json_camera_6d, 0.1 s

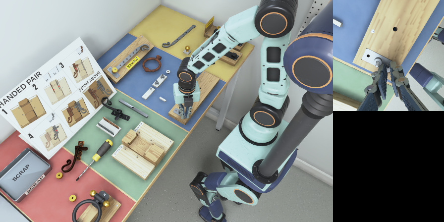R 79 13 1193, 1 55 83, 99 -12 6, 9. Base. Camera 1045, -1 -55 -83
{"arm": {"position": [0.079, 0.013, 1.193], "rotation": [-0.138, -0.824, 0.550, 0.990, -0.122, 0.065], "gripper": 0.009}, "base": [0.000, 0.000, 0.000]}

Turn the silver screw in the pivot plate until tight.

{"arm": {"position": [0.080, 0.013, 1.193], "rotation": [-0.332, -0.784, 0.525, 0.943, -0.284, 0.172], "gripper": 0.023}, "base": [0.000, 0.000, 0.000]}
